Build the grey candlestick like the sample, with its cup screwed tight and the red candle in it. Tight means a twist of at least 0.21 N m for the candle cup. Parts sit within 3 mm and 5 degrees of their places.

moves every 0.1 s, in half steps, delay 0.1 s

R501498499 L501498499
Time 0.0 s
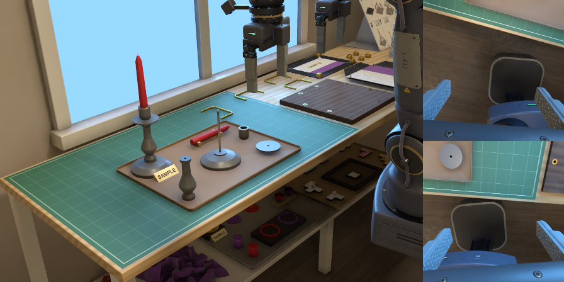C526 R577597588500600500559500580110e654530574 L526591504500600500559500580110e575529442

B503504500
B511513500
R499500499 B522524500
B530533500
B535539500
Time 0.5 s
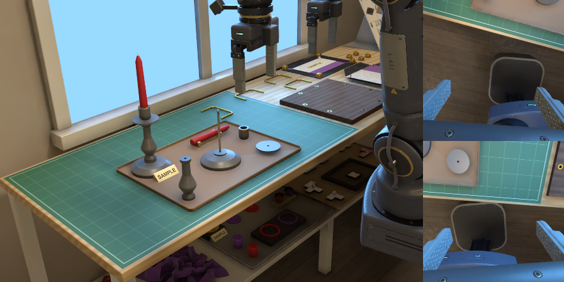C526 R569597587500600500559500580110e647530573 L517591502500600500559500580110e568529441

B535539500
L501500499 B529533500
B522525500
B512513500
hold
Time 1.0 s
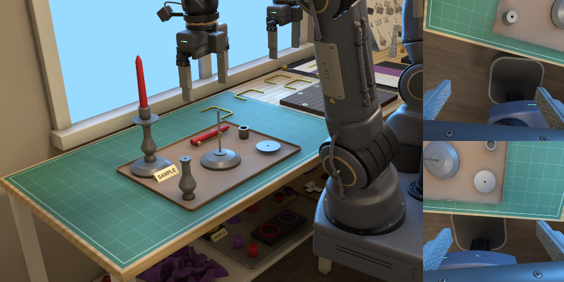C526 R544597581500600500559500580110e623530567 L493591496500600500559500580110e543529436

hold
hold
hold
hold
hold
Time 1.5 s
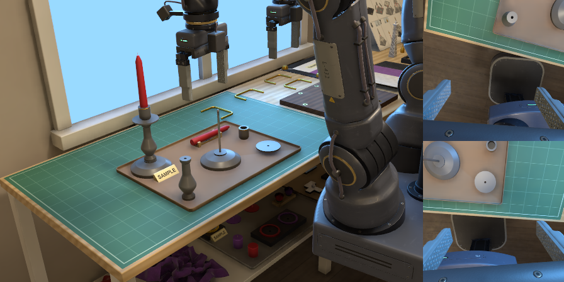C526 R545597582500600500559500580110e621530567 L493591497500600500559500580110e542529436

hold
L491528514500500500460
L481560530500500500460
L476580541500500500460
L473588547
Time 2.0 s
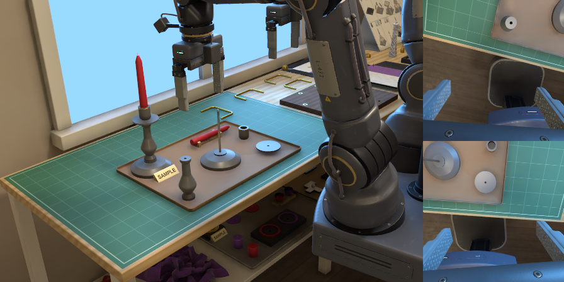C526 R545597582500600500559500580110e621530567 L490600501501600500559500580106e539529439

L471594548501500501460
L470590546501500501469
L470590546
L470588546
L473578544
